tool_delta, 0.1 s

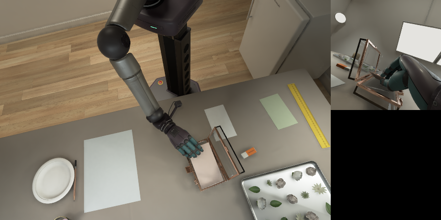R 47 774 202, 66 55 -51, 27 -81 -52, 1, tips 15 37 125, 22 52 126, 4 53 125, -12 56 121, -27 50 109. Camera 829, -10 89 44, 99 11 0

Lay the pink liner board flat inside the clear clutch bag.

R505497492500500500512t500494500i500511501m500508500r500507500l499514501
